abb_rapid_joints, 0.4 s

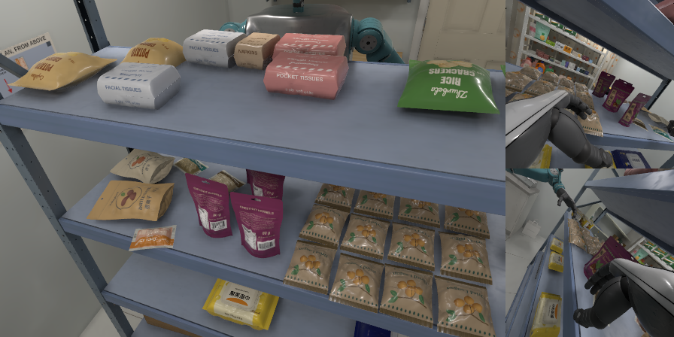R joints 18 40 -9 135 63 -82 -3, 373 -172 1210, 13 16 -98, 63 75 21, 40, tips 15 19 124, 21 74 125, 4 74 125. L joints -7 39 23 118 96 -66 28, 382 271 1238, 0 -91 -41, -100 0 0, 75, tips 15 -2 125, 21 -92 126, 4 -92 125. Torso joints 521. Base. Camera 1295 181 1814, -76 -24 -61, -24 97 -8
T_ROB_R: MoveAbsJ [18.1,40.1,-8.8,135.5,63.2,-82.2,-3.1], vmax, fine, tool0;
T_ROB_R: g_MoveTo 40.3;
T_ROB_R: Set_thumb [15.2,18.9,124.3];
T_ROB_R: Set_index [21.0,74.3,125.3];
T_ROB_R: Set_middle [4.2,74.1,125.1];
T_ROB_L: MoveAbsJ [-7.3,39.2,23.4,118.0,96.3,-66.3,28.2], vmax, fine, tool0;
T_ROB_L: g_MoveTo 75.3;
T_ROB_L: Set_thumb [15.3,-1.7,124.7];
T_ROB_L: Set_index [21.1,-91.9,125.7];
T_ROB_L: Set_middle [4.2,-92.1,125.3];
Set_torso [521.0];
Set_base [0.0,0.0,0.0];

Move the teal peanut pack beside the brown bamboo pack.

T_ROB_R: MoveAbsJ [18.5,39.8,-9.4,135.8,62.8,-82.6,-2.5], vmax, fine, tool0;
T_ROB_R: Set_thumb [15.3,18.8,124.3];
T_ROB_L: MoveAbsJ [-7.7,39.1,24.0,117.6,96.9,-66.6,27.6], vmax, fine, tool0;
T_ROB_L: g_MoveTo 75.4;
T_ROB_L: Set_thumb [15.4,-1.4,124.7];
T_ROB_L: Set_index [21.1,-92.4,126.1];
T_ROB_L: Set_middle [4.2,-92.2,125.3];
Set_base [29.6,-74.8,-6.7];
